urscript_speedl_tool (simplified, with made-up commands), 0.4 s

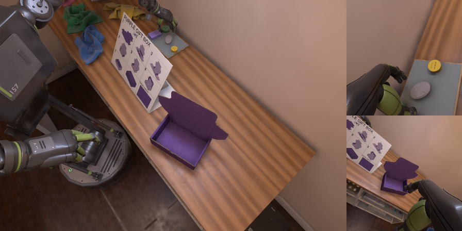R -259 505 147, 2 100 1, 82 -2 57, 96, tips 15 -12 123, 24 105 124, 6 106 125, -10 40 66, -22 39 59. L -38 816 987, 0 99 11, -100 0 -2, 66, tips 15 -7 125, 23 -87 126, 6 -87 125, -10 -40 66, -21 -39 60. Base. Camera 1666, 0 89 45, 100 0 0

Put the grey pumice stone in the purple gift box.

right: speedl(in_tool([0.000, 0.002, 0.000, 0.00, 0.00, 0.00]), a=5)
right: rq_move(0)
right: set_thumb([0.000, 0.000, 0.000])
right: set_index([0.000, 0.000, 0.000])
right: set_middle([0.000, 0.000, 0.000])
right: set_ring([0.000, 0.000, 0.000])
right: set_little([0.000, 0.000, 0.000])
left: speedl(in_tool([0.024, -0.012, 0.112, 0.03, -0.03, 0.22]), a=5)
left: rq_move(101)
left: set_thumb([0.000, -0.009, 0.000])
left: set_index([0.000, 0.007, 0.000])
left: set_middle([0.000, 0.005, 0.000])
left: set_ring([0.000, 0.000, 0.001])
left: set_little([0.002, -0.001, -0.001])
set_base([0.000, 0.000, 0.000])
